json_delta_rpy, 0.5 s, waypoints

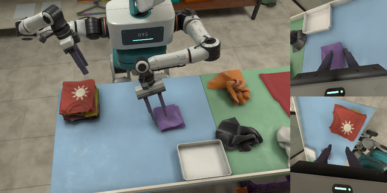R 320 -280 240, 25 30 -92, -95 -9 -29, 60. L 497 30 59, 48 24 -84, 10 -97 -22, 48. Base. Camera 1165 -114 1115, -60 7 -80, 13 99 -1

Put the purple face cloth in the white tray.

{"right": {"position": {"x": 0.0, "y": 0.0, "z": 0.2}}, "left": {"position": {"x": 0.0, "y": -0.2, "z": -7.6}, "rotation": {"roll": 0.1, "pitch": 0.0, "yaw": 0.0}}, "base": {"forward": -0.1, "left": 0.0, "turn_left": 0.0}}
